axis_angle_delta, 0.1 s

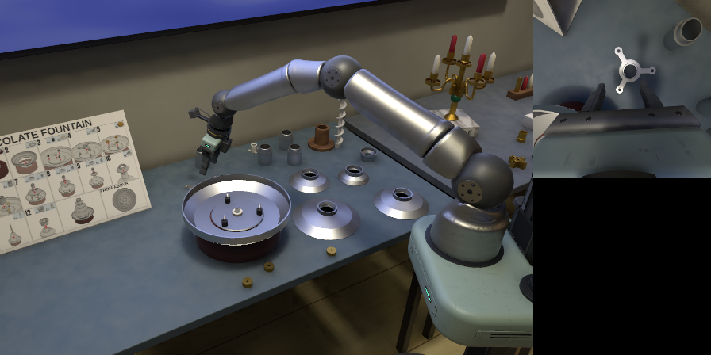R 657 -431 103, 27 -10 -96, -34 -94 0, 62. Base. Camera 476 828 874, 0 -84 -54, -100 -1 1

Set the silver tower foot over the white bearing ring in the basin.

position: 1.1 -2.1 -3.6; rotation: -0.27 -0.75 0.61 2.7
